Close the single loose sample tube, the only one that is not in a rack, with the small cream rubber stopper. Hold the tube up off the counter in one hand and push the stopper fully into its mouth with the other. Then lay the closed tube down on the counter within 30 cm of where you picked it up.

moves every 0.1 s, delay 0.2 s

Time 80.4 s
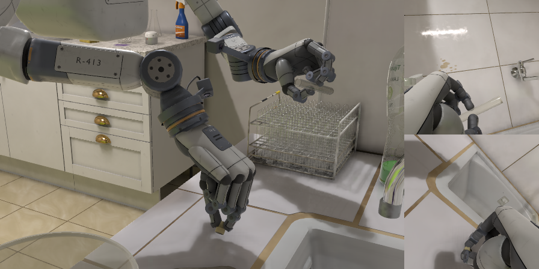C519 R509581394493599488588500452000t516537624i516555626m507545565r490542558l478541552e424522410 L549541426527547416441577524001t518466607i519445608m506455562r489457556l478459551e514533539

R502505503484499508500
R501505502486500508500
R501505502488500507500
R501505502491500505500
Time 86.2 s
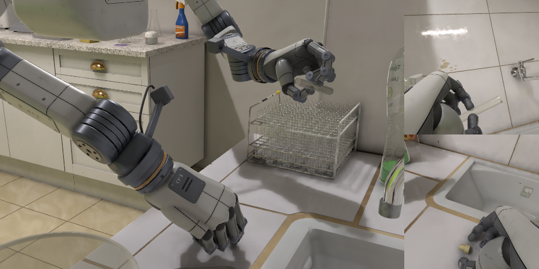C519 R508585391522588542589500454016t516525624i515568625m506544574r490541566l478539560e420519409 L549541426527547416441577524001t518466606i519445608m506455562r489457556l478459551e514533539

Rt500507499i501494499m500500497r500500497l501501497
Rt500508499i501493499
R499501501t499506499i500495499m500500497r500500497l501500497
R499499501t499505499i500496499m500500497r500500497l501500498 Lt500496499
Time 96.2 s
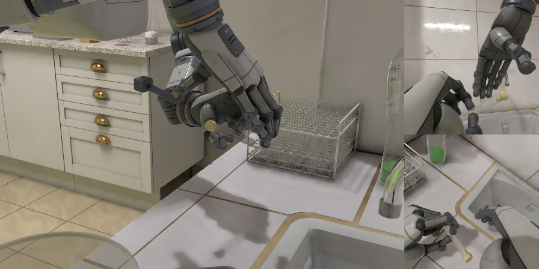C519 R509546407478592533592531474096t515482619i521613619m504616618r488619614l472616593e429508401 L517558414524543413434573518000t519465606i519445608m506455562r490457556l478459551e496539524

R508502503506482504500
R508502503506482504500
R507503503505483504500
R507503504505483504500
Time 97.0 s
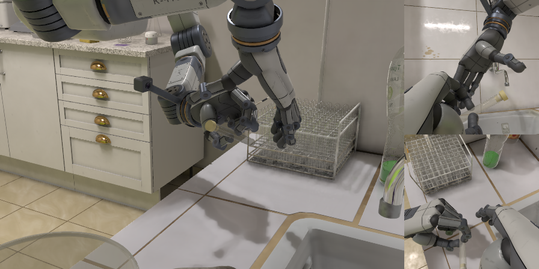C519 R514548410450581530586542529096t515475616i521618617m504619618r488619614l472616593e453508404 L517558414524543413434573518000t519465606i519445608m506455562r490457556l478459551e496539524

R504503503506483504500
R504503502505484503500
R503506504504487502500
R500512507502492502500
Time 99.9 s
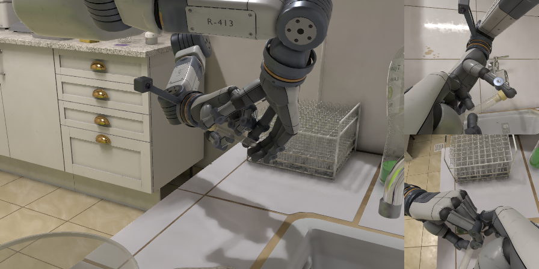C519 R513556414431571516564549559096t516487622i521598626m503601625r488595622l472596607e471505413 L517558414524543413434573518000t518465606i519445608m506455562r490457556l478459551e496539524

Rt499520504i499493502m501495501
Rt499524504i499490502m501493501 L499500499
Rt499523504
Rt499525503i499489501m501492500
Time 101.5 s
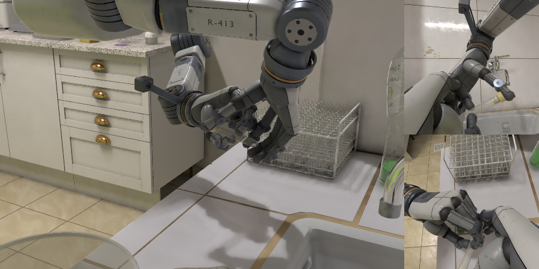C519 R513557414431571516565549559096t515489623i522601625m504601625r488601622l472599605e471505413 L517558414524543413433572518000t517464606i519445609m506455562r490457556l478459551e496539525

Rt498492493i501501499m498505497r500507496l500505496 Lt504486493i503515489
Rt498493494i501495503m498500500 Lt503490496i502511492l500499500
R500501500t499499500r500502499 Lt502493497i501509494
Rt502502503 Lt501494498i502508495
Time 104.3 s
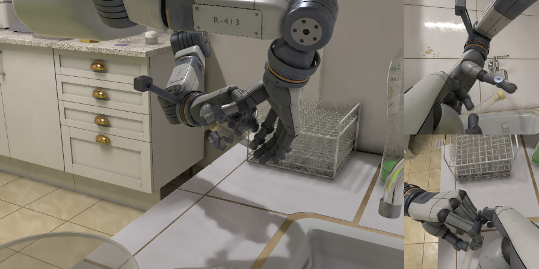C519 R513557414429569514562552559096t515480619i521613620m504614621r488614618l472611598e473504414 L517558414524543413433572518001t519465607i519445608m506455563r490457556l478459551e496539524

Rt500513504i500493503m500495502r500498501l500498501
Rt500496499i500502499m500501500r500499500l500500501
Rt500499501i500506497m500494503r500491503l500493505
R501501500t500492497i500507497m500490503r500488503l500491506
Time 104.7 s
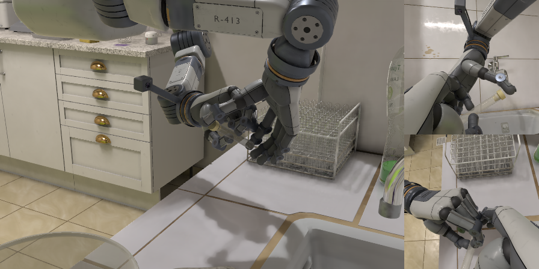C519 R512556414428568513561553559096t515488621i521608622m504611622r488613618l472610598e473504414 L517558414523543413433572518001t519465607i519445608m506455563r490457556l478459551e496539524

Rt500501500i500499501m500501500r500496502l500496503
R501501501t500499499i500500501m500502499r500498501
Rt500509504i500489505m500495500r500497500l500499501
Rt500509504i500488505m500497502
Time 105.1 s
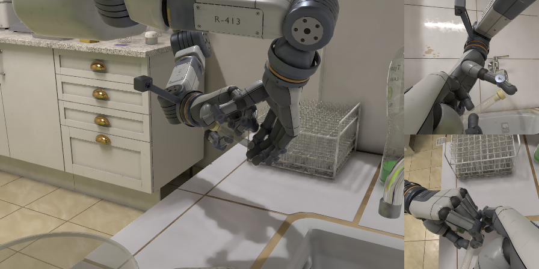C519 R513557414428568513561553559096t515483620i521613620m504605625r488603621l472603603e474504414 L517558414523543413433572518001t519465607i519445608m506455563r490457556l478459551e496539524

Ri500491503
Rt500501500i500502500m500503500r500502500
Rt499505501i500503499m500498500 Lt501491495i502509494r500500499
Rt500509502i500497501m500498500 Lt501489494i502511493
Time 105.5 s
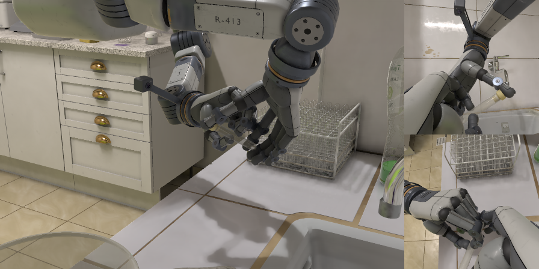C519 R513557414428568513561553559096t516488623i521603625m504605625r488600621l472602604e474504415 L517558414524543413433572518001t518466607i519445609m506455563r490457556l478459551e496539524

Rt500509502m500499500
Ri500493502m500495500r500499500 Lt502487493i501512491
Rt500501500i500499500m500499500r500502499l500502499 Li498513491
R500499500t500491497i500508497m500506498r500507498l500506496
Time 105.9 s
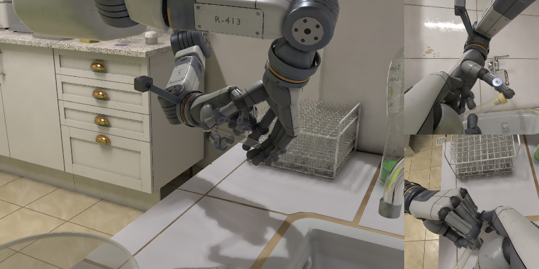C519 R513557414428568513561553559096t515492624i521602625m504604625r488603621l472601604e474504415 L517558414523543413433572518000t517465607i523445609m506455563r490457556l478459551e496539524

Rt500487496i500512495m500510497r500510497
Rt501488495m500508497
Rt500494498l500504497 Li501512492
Lt502493497i500508495m500500499
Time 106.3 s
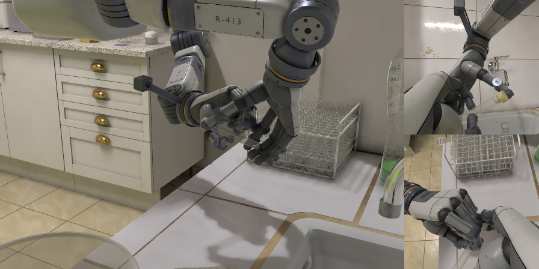C519 R513556414428568513561553559096t515487622i521607623m504608623r488609620l472604602e474504415 L517558414523543413433572518000t517465606i521445608m506455563r490457556l478459551e496539524

R499500499 Li501508495
R499500499500501500500t500501500
R500500500500502499500l499504497
R500500500499503498500
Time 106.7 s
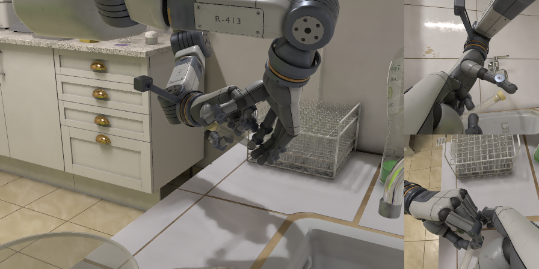C519 R513556414428568513561553559096t515481620i521612621m504612622r488612618l473605602e474504414 L517558414524543413433572518001t519465607i520445608m506455562r490457556l478459551e496539524

R500500500
R500500500500501499500
Rl499504497
hold
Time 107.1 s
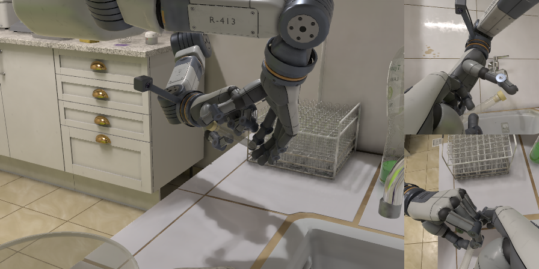C519 R513556414430570514564553556096t515483620i521612621m504612622r488612618l473606601e471505413 L517558414523543413433572518001t519465607i520445608m507455562r490457556l478459551e496539524

hold
R500499500501501498500
R500498500501502497500l499504497
hold
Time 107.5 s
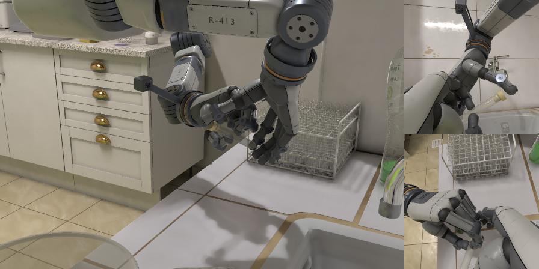C519 R513556414430570515564552556096t515483620i521612621m504612622r488612618l473607601e471505413 L517558414523543413433572518001t519465607i520445608m507455562r490457556l478459551e496539524

hold
Rl499504497
hold
Rt500506503i500493504m500493503r500493503l500493504
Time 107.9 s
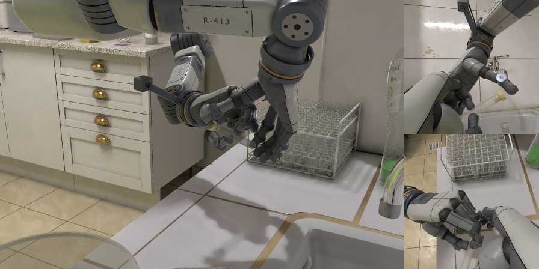C519 R513556414432572517567550555096t515483620i521612621m504612622r488612618l473607600e469506412 L517558414523543413433572518001t519465607i520445608m507455562r490457556l478459551e496539524

Rt500511505i500489505m500489504r500489503
Rt500510504m500490503r500490503
Rt500502500i500499500m500503499r500498501l499502499 Lt501492496
Rt500506501i499500500m501504499 Lt501490495i501509494m500500501
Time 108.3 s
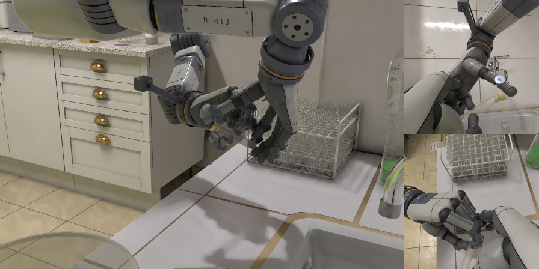C519 R513556414432572517567550555096t515487622i521606624m504606624r488606621l473600604e469506412 L517558414523543413433572518001t519465607i520445608m507455562r490457556l478459551e496539524

Rt500509502i499498501m501501500 Lt501489494i501511493
Ri500496501m500499500 Lt501488494
Rt500508502i500494502m500497501r500499500l500501499
Rt500513504i500490503m500493502r500494500l500497501 Lt502487493i499513490
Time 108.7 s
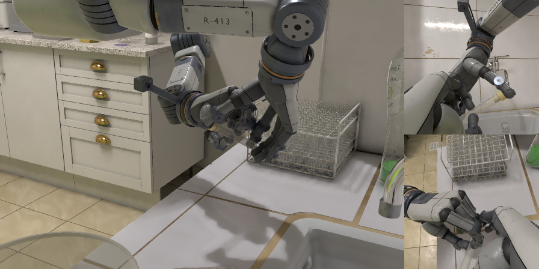C519 R513556414432571517566550555096t515490623i521606624m504608624r488604622l472600605e469506412 L517558414524543413433572518000t518465607i520445609m506455563r490457556l478459551e496539524

Rt499514504i500491502m500492502r500493500l500497502 Lt502486492i499514489
Lt503485491i500515488
Rt498514503i500496501 Lt504484491i502515489
Ri499499500m502493500 Li503515490
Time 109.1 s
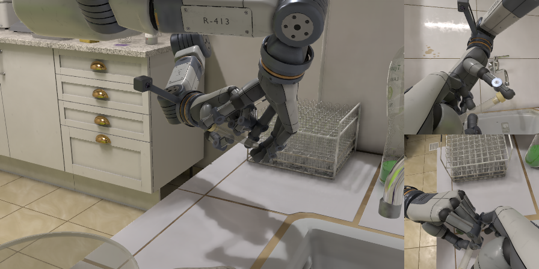C519 R513556414432572517567550555096t516490624i521600626m503606625r488598622l473596607e469506412 L517558414524543413433572518000t517465607i520445608m506455563r490457555l478459551e496539524

Ri499497500
hold
hold
Rm502493501
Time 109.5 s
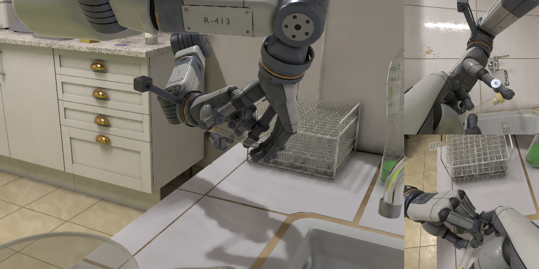C519 R513556414432571517566550555095t516492624i522599626m503605625r488597622l472597606e469506412 L517558414524543413433573518000t517465606i519445609m507455563r490457556l478459551e496539524

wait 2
R501501501
Rm503493501
R501501501500500499500
hold
Ri498499500m502494501
hold
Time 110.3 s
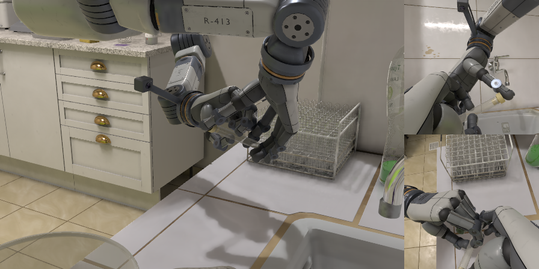C519 R513556414432572517567550555094t515492624i522598626m503605625r488597622l472597606e469506412 L517558414524543413433572518000t517465606i519445609m507455563r490457556l478459551e496539524

Rt499508502i499499500m501496501
Rt500502500i500500501m500499500
Rt500499500i500502500m500501500r500502500l500501499
R500500500t500498499i500504499m501504499r500504500l500503499
Rt500496498i500507498m501507498r500509500l500507497
R500500500t499491495i500515494m501511495r500515496l500511493
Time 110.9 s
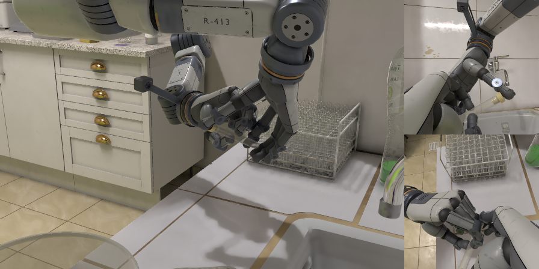C519 R513556414432572517567550555096t516489623i522599626m503605625r488597622l472597606e469506412 L517558414524543413433572518000t518465606i519445609m507455563r490457555l478459551e496539524

Rt499490494i499515493m500505497
Rt499496497i499509495m500501499l499508495 Lt502487493i503513491m500500499
Rt500501500i499501499l499505496 Lt501492496i502508494r500499500l500499500
Lt500493497i501507495
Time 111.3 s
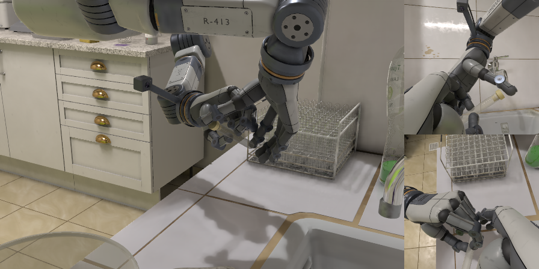C519 R513556414433572517567550555096t515480619i522612621m504615621r488612619l473605602e469506412 L517558413523543413433572518000t520465607i519445608m507455563r490457556l478459551e496539524

Rt500501501i500497501l499502498
Rt501500500i500498501l499503498 Ll501500500
R499500500t500500501l499503498
R498501500500502498500t499500500
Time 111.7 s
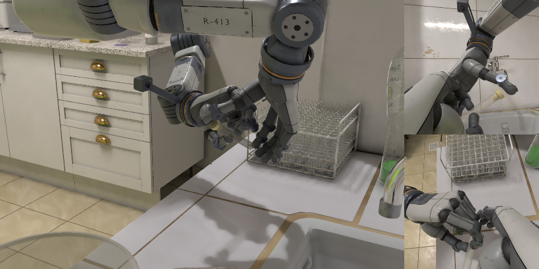C519 R513556414433572517567550555096t515481619i521613620m504613621r488614618l473607600e469506412 L517558414523543413433572518000t520465607i519445608m507455562r490457556l477458551e496539524

R497502501501503497500t499500500
R497503501501504496500
R497503500500504496500
hold
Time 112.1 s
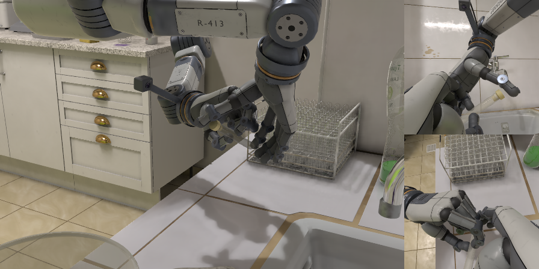C519 R512557414435573519569548554096t515481619i521612620m504613621r488614618l472610598e466508411 L517558414523543413433572518001t519465607i519445608m507455562r490456556l478458551e496539524

hold
R501500501500498502500t500499499i500502499m500501499r500501499l500502499
R501499501501496503500
R501500501501495504500
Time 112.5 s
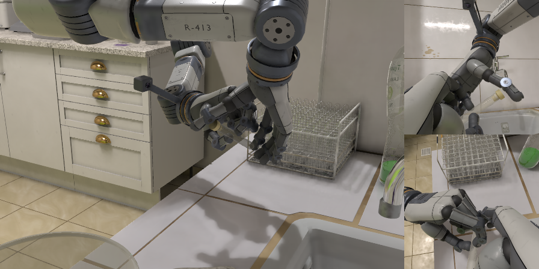C519 R512557414438576521573545551096t515481619i521612620m504613621r488614618l472610598e463509410 L517558414523543413433572518001t519465607i519445608m507455562r490456556l478458551e496539524

R501500501501495504500t500499500
R502500501500494504500
R502500500500495504500
R501500501501496503500
